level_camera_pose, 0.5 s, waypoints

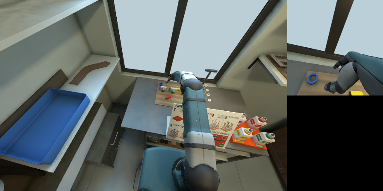R 250 760 785, -32 93 20, 55 1 84, 36, tips 14 11 124, 16 81 129, 6 44 74. Base. Camera 855, 0 79 61, 100 0 0
R562690446468593520555501584036t500500500i500500500m500500500 B500500500

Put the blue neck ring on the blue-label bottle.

R549694452458584533561500579035i499501497
